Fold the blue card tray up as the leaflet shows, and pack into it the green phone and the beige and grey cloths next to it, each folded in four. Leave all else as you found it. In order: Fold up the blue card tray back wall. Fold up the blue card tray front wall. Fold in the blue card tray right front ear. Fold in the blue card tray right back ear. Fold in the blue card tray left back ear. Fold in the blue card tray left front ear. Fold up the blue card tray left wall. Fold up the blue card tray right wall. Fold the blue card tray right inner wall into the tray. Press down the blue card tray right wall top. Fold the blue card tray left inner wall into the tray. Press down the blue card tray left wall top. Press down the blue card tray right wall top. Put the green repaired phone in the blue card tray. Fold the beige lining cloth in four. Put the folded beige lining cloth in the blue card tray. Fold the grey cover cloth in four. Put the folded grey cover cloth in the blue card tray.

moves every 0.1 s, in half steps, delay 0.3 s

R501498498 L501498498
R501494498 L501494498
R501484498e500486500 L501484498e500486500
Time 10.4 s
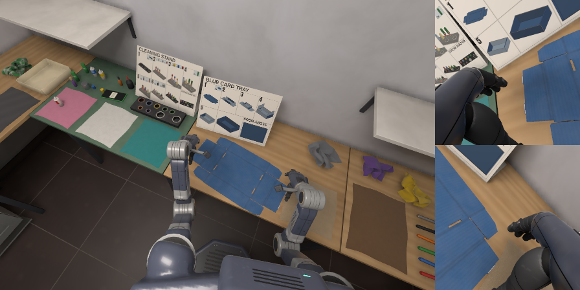C560 R588717322500600500523500597096t515488623i521606624m504606625r487607622l472604602e582734263 L482713363500600500477500403096t515512623i521394624m504394625r487393622l472396602e474726298

R501472498e499470496 L501470498e501470498
R501460498e501460498 L501458498e500460500
R499450498e502454509 L501450498e500454506
R501450498e499454510 L501450498e500454506
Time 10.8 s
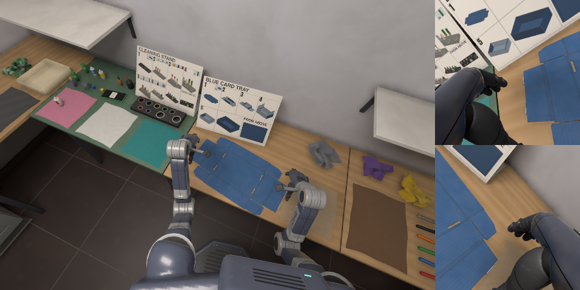C560 R588713322500600500523500597096t515488623i521606624m504606625r487607622l472604602e582730263 L482710363500600500477500403096t515512623i521394624m504394625r487393622l472396602e474723298

R501454498e493458504 L501454498e501456504
R501456498e498458499 L499458498e500458500
R499456498e500458500 L499456496e500458500
R501458496e502460499 L501458496e500458500
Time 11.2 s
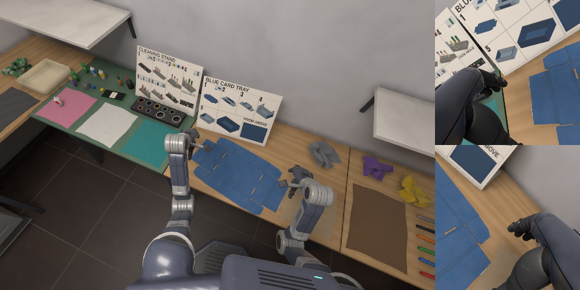C560 R588704322500600500523500597096t515488623i521606624m504606625r487607622l472604602e582723265 L482700363500600500477500403096t515512623i521394624m504394625r487393622l472396602e474715299

R501458498e502460499 L501458498e500458500
R501458498e500458500 L501458498e500458500
R501458498e500458500 L501456498e500458500
R499460498e503460497 L501460498e501460498
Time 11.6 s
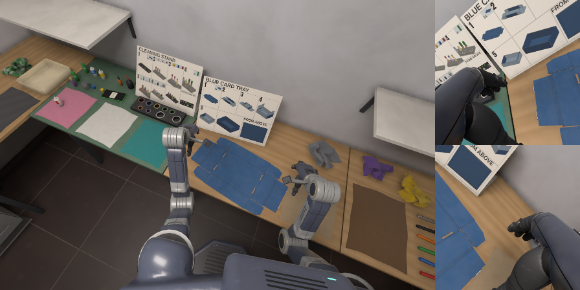C560 R588693322500600500523500597096t515488623i521606624m504606625r487607622l472604602e582711265 L482690363500600500477500403096t515512623i521394624m504394625r487393622l472396602e474703299

R499468498e502466488 L501468498e500466492
R501482496e499480489 L501482498e500478492
hold
hold
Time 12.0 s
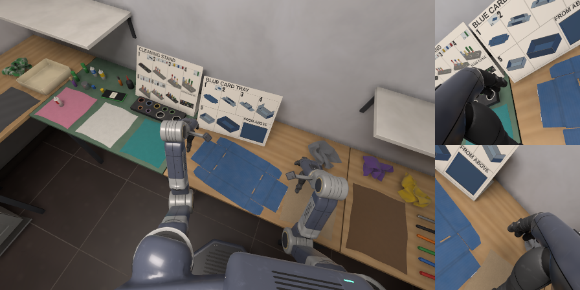C560 R588685322500600500523500597096t515488623i521606624m504606625r487607622l472604602e582702264 L482682363500600500477500403096t515512623i521394624m504394625r487393622l472396602e474694298

R500498500
hold
hold
Rm500499500
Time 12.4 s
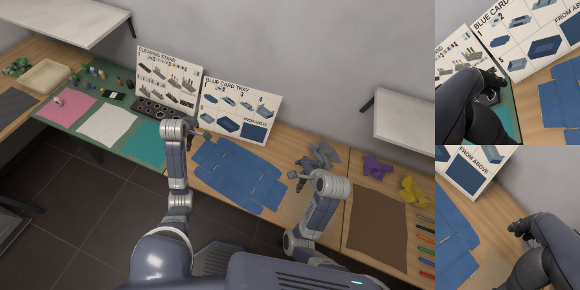C560 R588685322500600500523500597096t515488623i521606624m504606625r487607622l472604602e582701263 L482681363500600500477500403096t515512623i521394624m504394625r487393622l472396602e474694298

Ri498500500m500485500r500492501l500499501
Ri496500500m500453485r500462496l502480507
Ri495500500m501445465r502437471l505448498
Rm502457453r502446450l507437471
Ri498500500m502482464r502472451l505458452
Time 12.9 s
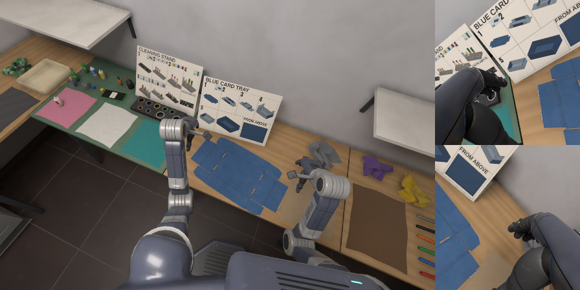C560 R588685322500600500523500597093t515488623i519606624m504587624r487594623l472600605e582701263 L482681363500600500477500403096t515512623i521394624m504394625r487393622l472396602e474694298

Rr501495472
Rm501499494l500500482
Rr500501497
R500502500t500501500i500499500l501500498 L503502497500502500500
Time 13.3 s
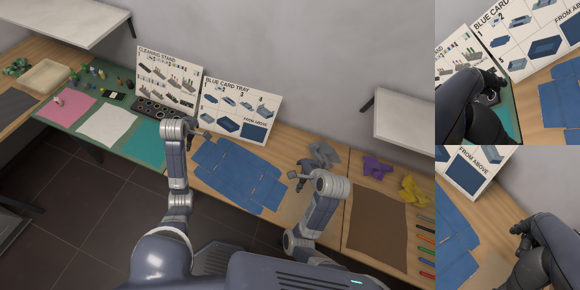C560 R588685322500600500523500597072t515488623i516605624m506544576r490540569l478538565e582701263 L482681363500600500477500403096t515512623i521394624m504394625r487393622l472396602e474694298

R498508506r500500499 L506508495500508500500
R494518513498502501500t500506502i500495502 L511516497500516500500m500501500r500501500
R492528519t500502501i500499501 L518526497500524500500
R491534524498504501500t500504501i500497501 L525534495500530500500t500497501i500502501l500501500
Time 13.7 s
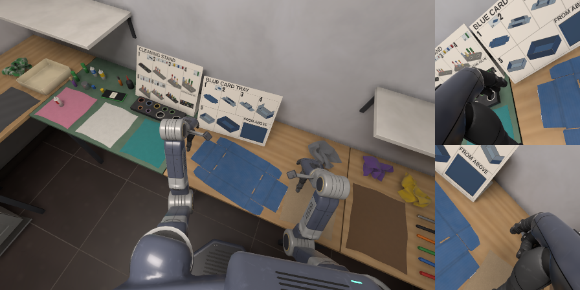C560 R588685323500600500523500597070t515489623i516604624m506544574r490540566l479539560e582702262 L482682363500600500475500403096t515512623i521394624m504394625r487393622l472396602e474694297

R490538526498504501500i499498500 L529540494502534501500t500499500i500501500
R489540530498504501500t500503501i499498501 L529544494502536501500t500497501i500501500m500501500r500501500l500501500
R488540534496504501500t500514503i500489502m500500498r500500498l500501498 L529546494501536498500t500501500
R487540536496504501500t500503500i500500499m499500500r501500500l500500499 L531546495501536498500t500501500m500501500r500501500l500500501
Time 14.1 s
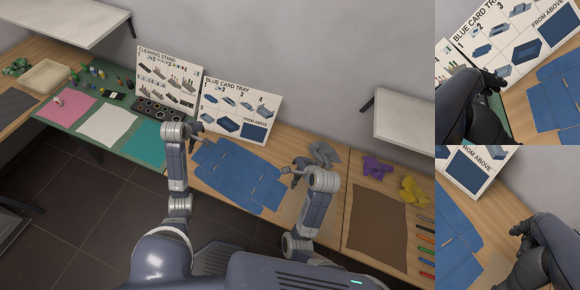C560 R586693329499600497525503597064t515492624i516598626m506544574r490540566l479539560e581703260 L487689363499600500454500411096t515510624i521396625m504395625r487394622l472397603e474697293

R488540534498504501500i500500499r500500501 L533546495500538500500t500501500
R488540532498504501500t500496498i500503498m500500501r500500501l500500501 L533546495500538500500t500499500i500501501m500501500r500501500
R491538531498504501500t500500499i500498499 L531544495500536500500
R491538531498504501500t500503500i500496500 L529544494500536500500t500498501m500501500r500501500l500501501
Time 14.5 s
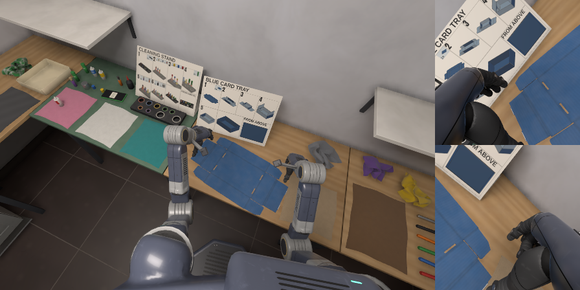C560 R583701336498600494528506596053t515500626i515593627m506544574r490540565l479539559e580703260 L493699362500600500434500425096t515511623i521396624m504395625r488395622l472397603e474700290

R489540528498504501500t500504500i500495498 L530544497501536498500m500501500
R489540528498504501500t500504500i500494496 L530544497501536498500i500501500m500502500r500501500
R489538530498504501500t500504499i500495494 L530544497500538500500m500501500
R488538532498504501500t500505496i500495492 L528546496500538500500t500499500i500501500m500501500r500501500
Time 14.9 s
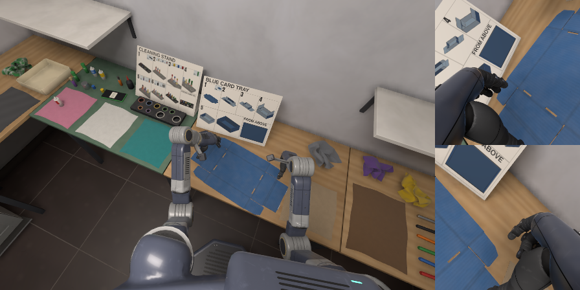C560 R581710343497600491531510595054t515499625i515592625m506544574r490540566l479539560e579703260 L500709361500600500415500447096t515509624i521397625m504396625r488396622l472397603e474701288

R488542534498504501500t500504494 L529546494502536501500
R488544532498504501500t500504493i500496493 L531546495502536501500i500501500m500501500r500501500l500501500
R489540530498504501500t499503493i500497494 L531544495500536500500l501500500
R489538530498504501500t499505491i500496492 L531544495500536500500t500499500i500501500m500502500r500501500l500499500
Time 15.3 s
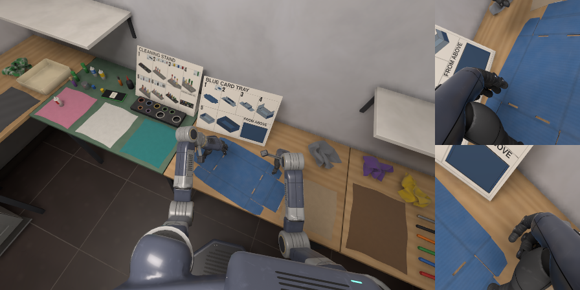C560 R578721351495599488534513593042t516506621i515583616m506544574r490540566l479539560e578701263 L507721361500600500403500477095t515508624i521398625m504398625r488397622l472399604e474700289

R490538533498504501500t500505492i501497495 L531544495501536498500r500501500
R492538533496504501500t501505493i501495498 L531546495501536498500i500501500r500501500l499499500
R492540535496504501500t501505496 L531546495500536500500r500501500
R490538533498504501500t501504497i501495500 L528542496502536501500i500501500m500501500r500501500
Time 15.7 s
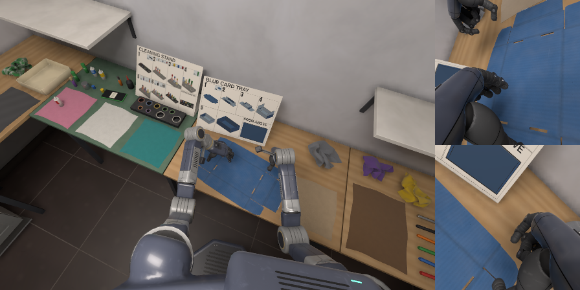C560 R576729358494599485536516592035t515511613i516579609m506544574r490540566l479539560e577700266 L513730360500600500400500502093t515507624i521399625m504399625r488398622l473400605e475698292

R491534524499504502500t500505499i500497500 L526536497502532501500r500501500
R492526519499504502500t500505499i500497499 L521528498500524500500
R494518513t500502499i500497499 L514520496500518500500
R496510507500500500500t501506499i501493498m500500498r500500498l500500498 L507512496501512498500
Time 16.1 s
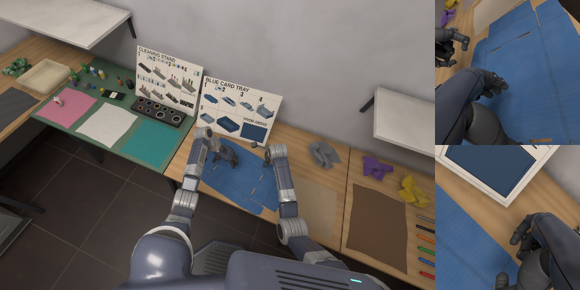C560 R573739366492598482539520590026t516518607i517573608m506544574r490540566l479539560e576694273 L521741360500600500405500532091t515506624i521401625m504400625r488399622l472400604e478693298

Rt500499500i500499500m500499500r500500499l501500500
Rt501504499i501496499m500500498r500500498l500500499
Rt500499500i499504501m500500501r500500501l500500501
hold
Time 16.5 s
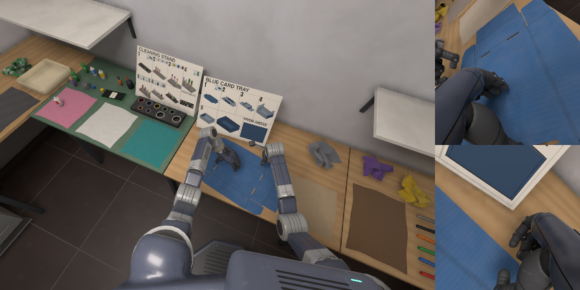C560 R572742368492598481540520590019t516522606i517569607m506544573r490540565l478539559e575692276 L523745360500600500409500541091t515506624i521401625m504400625r488400621l472400604e480691301

hold
hold
R501498496 L501498496
hold
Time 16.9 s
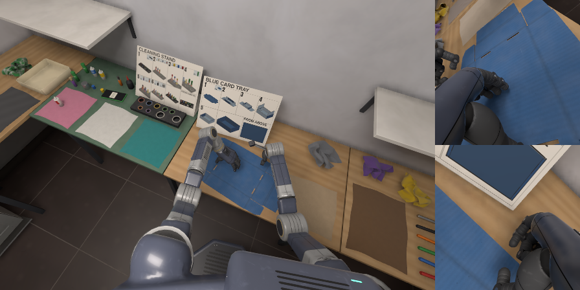C560 R572742368492598482540520590021t516522606i517572607m506544574r490540566l478539560e575692276 L523745360500600500409500540091t515506624i521401625m504400625r488400621l472400604e480691301

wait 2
R502508501 L503502497
R503516503 L504504495
R503520503 L504506493
R503520503 L504506493
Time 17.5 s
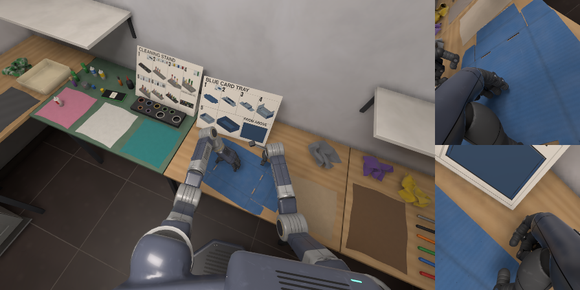C560 R573742368492598482540520590021t516522606i517572607m506544574r490540566l478539560e575693275 L523745359500600500409500540091t515506624i521401625m504400625r488400621l472400604e480691301

R502516501 L504504495
R500508500 L501502496
R500504500 L501502496
R501504498 L499502498
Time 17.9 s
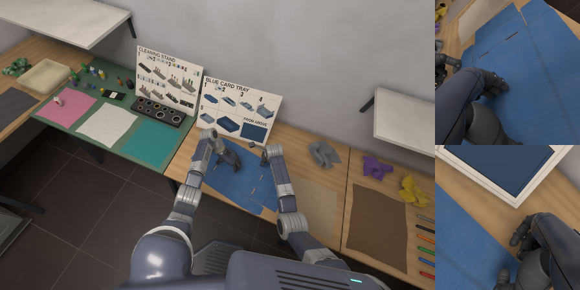C560 R573747369492598481540520590021t516522606i517572607m506544574r490540566l478539560e575692276 L524746359500600500408500540091t515506624i521401625m504400625r488400621l472400604e480691300

L499502498
hold
hold
R499504498 L501502498
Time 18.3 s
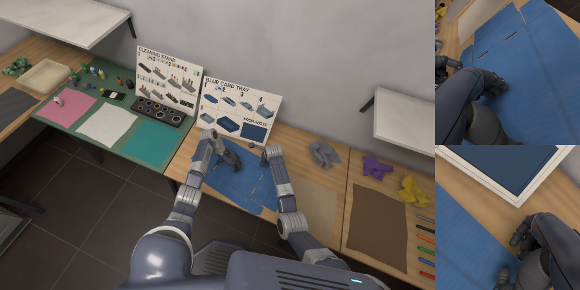C560 R573748369492598482540520590021t516522606i517572607m506544574r490540566l478539560e575692276 L524747358501600500409501540091t515506624i521401625m504400625r488400621l472400604e480692300

R499508498
R498508499 L501504498
R500504500 Lt500499500m500501501
R499502496
R498502493 Lt499499500
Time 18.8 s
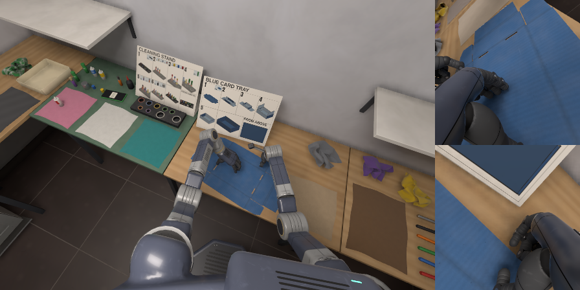C560 R573749369492598481540520590021t516522606i517572607m506544574r490540566l478539560e575692276 L524747359501600500409501540091t515506624i521401625m504400625r488400621l472400604e480691300

R498500493
R498498493 Lm499500501
R497498491
R497500491i500499500
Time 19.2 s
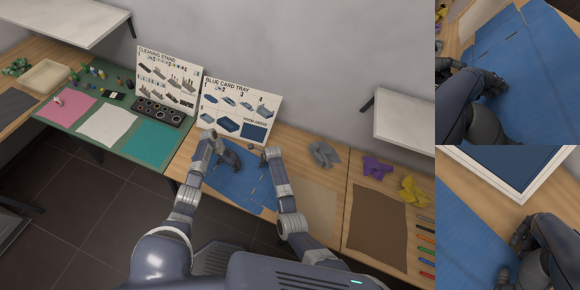C560 R573750369492598482540520590021t516522606i517572607m506544574r490540566l478539560e575692276 L524747359501600500409501540091t515506624i521401625m505400625r488400621l472400604e480691300

hold
Ri500496499
Ri501496499
Ri501495499
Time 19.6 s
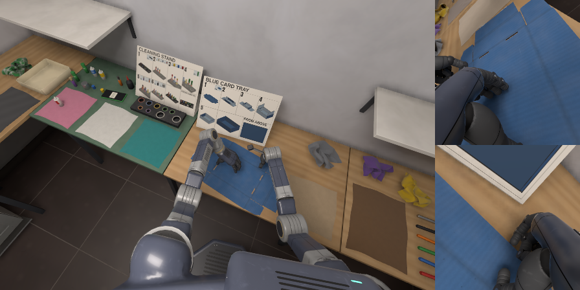C560 R572750368492598482540520590023t516522606i516575608m506544574r490540566l478539560e575693275 L524747359502600500409501541090t515506624i521401625m504400626r488400621l472400604e480691300

Ri501495499 Lm498500500
R497500495i501495499
R496498493i501495499
hold
R495498494 L499504498t501500500
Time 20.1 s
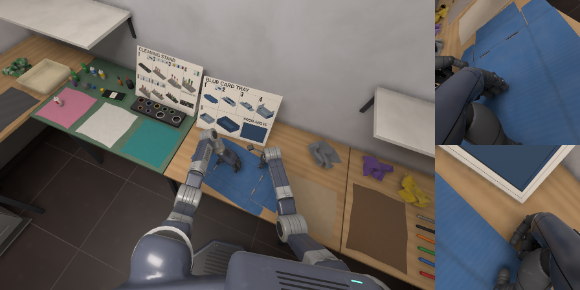C560 R572750368492598482540520590022t516522606i517573608m506544574r490540566l478539560e575693275 L524747359502600500409501541091t515506624i521401625m504400625r488400621l472400604e480691300

R495496494i500496499
R497496495 Lm500501500
R501494498i500501500 Lm500501501
R501492498i499503500
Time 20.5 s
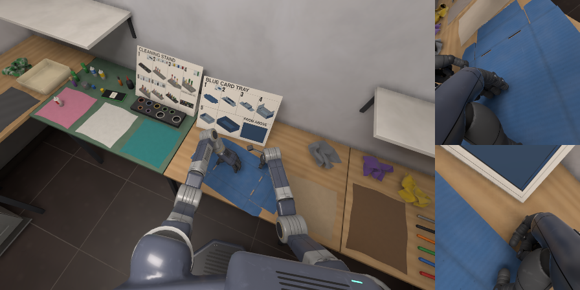C560 R571750367492598482540520590020t516522606i517570607m506544574r490540566l478539560e575694274 L524747359501600500409501541091t515506624i521401625m503400625r488400622l472400604e480691300

R501490498 Lm501502501
R501492498
R501494498
R501494498
